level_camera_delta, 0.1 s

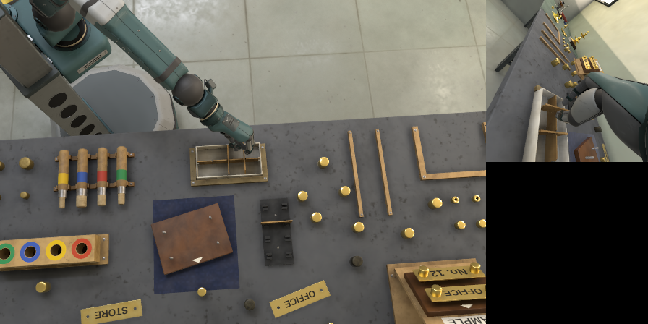R 5 1137 354, 10 95 -31, 91 -21 -37, 6, tips 15 32 124, 15 62 126, 7 43 74. Base. Camera 1207, 1 96 27, 100 -1 0

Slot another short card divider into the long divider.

R497501497512511496499t500500501i500499500m500500500 B500500500
